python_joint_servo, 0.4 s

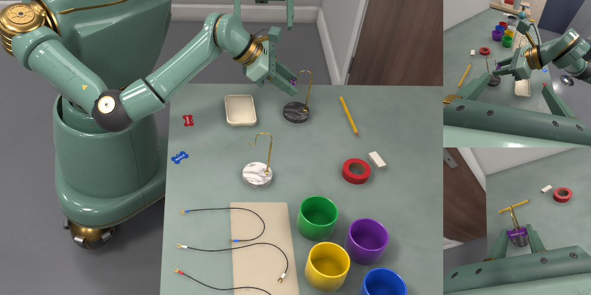R joints 98 -2 -61 87 70 -90 -120, 631 162 95, 56 55 -62, 71 -71 1, 37. L joints 83 69 -26 140 107 -78 -128, 503 188 181, 67 -58 -46, -65 -76 0, 110. Torso joints 126. Camera 1240 -631 919, -50 47 -73, 66 75 4
right.servo_j([1.703, -0.042, -1.061, 1.524, 1.227, -1.570, -2.101])
right.gripper.move(0.037)
left.servo_j([1.457, 1.211, -0.457, 2.446, 1.860, -1.360, -2.242])
left.gripper.move(0.110)
torso.move(0.126)

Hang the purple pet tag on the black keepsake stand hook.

right.servo_j([1.703, -0.043, -1.061, 1.522, 1.227, -1.568, -2.103])
right.gripper.move(0.035)
left.servo_j([1.456, 1.211, -0.457, 2.446, 1.859, -1.360, -2.242])
